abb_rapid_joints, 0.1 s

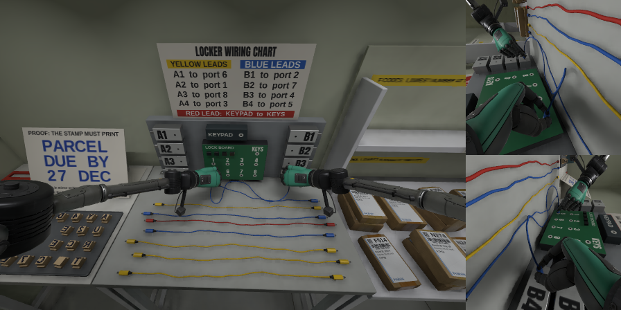R joints 72 46 -104 68 -2 16 17, 635 -223 61, 76 -2 -65, 3 100 1, 2, tips 16 34 124, 17 56 126, 6 44 68, -10 40 61, -21 40 55. L joints 72 30 -106 66 15 5 0, 643 80 52, 79 -3 -62, 3 100 0, 1, tips 15 -34 124, 16 -57 125, 6 -44 68, -10 -40 60, -21 -40 55. Torso joints 322. Base. Head 0 36. Camera 111 0 610, 78 0 -63, 0 -100 0
T_ROB_R: MoveAbsJ [72.0,46.2,-104.2,67.9,-2.5,16.0,16.7], vmax, fine, tool0;
T_ROB_R: g_MoveTo 1.7;
T_ROB_R: Set_thumb [15.8,33.5,124.4];
T_ROB_R: Set_index [16.7,56.4,125.9];
T_ROB_R: Set_middle [6.2,44.1,68.3];
T_ROB_R: Set_ring [-9.6,40.4,60.6];
T_ROB_R: Set_little [-20.9,40.3,54.8];
T_ROB_L: MoveAbsJ [71.6,30.4,-105.8,65.5,15.1,5.4,-0.1], vmax, fine, tool0;
T_ROB_L: g_MoveTo 1.1;
T_ROB_L: Set_thumb [15.0,-34.3,124.3];
T_ROB_L: Set_index [15.9,-57.2,125.3];
T_ROB_L: Set_middle [6.2,-43.6,68.3];
T_ROB_L: Set_ring [-9.9,-40.2,60.5];
T_ROB_L: Set_little [-21.2,-39.5,54.5];
Set_torso [321.7];
Set_base [0.0,0.0,0.0];
Set_head [0.0,35.9];

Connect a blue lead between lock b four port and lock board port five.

T_ROB_R: MoveAbsJ [72.3,45.1,-104.5,66.0,-2.4,16.9,17.2], vmax, fine, tool0;
T_ROB_R: g_MoveTo 0.0;
T_ROB_R: Set_thumb [16.2,44.7,121.3];
T_ROB_R: Set_index [18.2,45.1,121.9];
T_ROB_R: Set_middle [6.1,44.1,66.2];
T_ROB_R: Set_ring [-9.6,40.4,57.6];
T_ROB_R: Set_little [-20.9,40.3,52.8];
T_ROB_L: MoveAbsJ [72.3,29.2,-106.8,63.5,15.5,6.5,0.7], vmax, fine, tool0;
T_ROB_L: g_MoveTo 0.0;
T_ROB_L: Set_thumb [16.0,-44.8,121.3];
T_ROB_L: Set_index [17.1,-46.7,121.7];
T_ROB_L: Set_middle [6.2,-43.6,66.1];
T_ROB_L: Set_ring [-9.9,-41.2,57.5];
T_ROB_L: Set_little [-21.2,-40.5,52.5];
Set_head [0.1,35.9];
